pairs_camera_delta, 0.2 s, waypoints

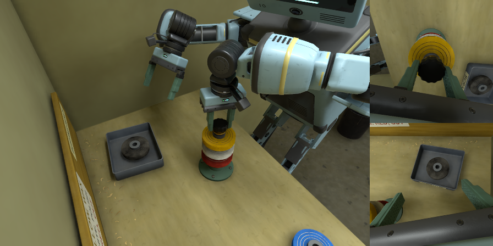R -86 -111 779, -37 89 26, -72 -45 53, 110. L 101 5 692, 2 74 67, -98 15 -13, 45. Camera 675, -3 -73 -68

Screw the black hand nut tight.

R: position x=+0 y=+0 z=+0 rotation rx=+0.0 ry=-0.5 rz=-0.3 | L: position x=+0 y=+0 z=-1 rotation rx=+0.1 ry=+2.4 rz=+2.2 grip=-11
